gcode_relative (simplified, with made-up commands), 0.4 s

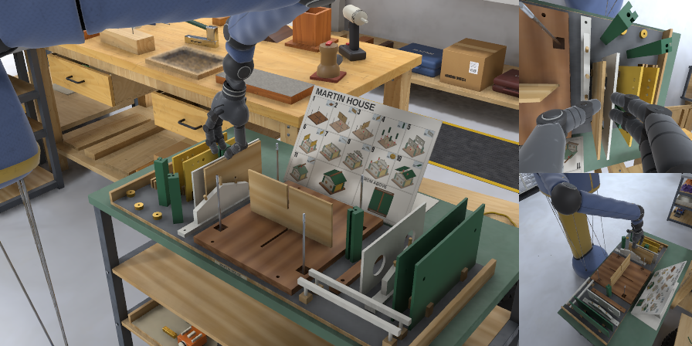R 717 -23 185, -2 27 -96, -9 96 27, 14, tips 0 -19 177, 15 17 178, -15 17 178. Base. Camera -245 -1243 968, 58 65 -49, 73 -68 -3

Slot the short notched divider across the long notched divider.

G91 G1 X-0.2 Y0.1 Z-16.5 A0.0 B0.0 C0.0 S14.0
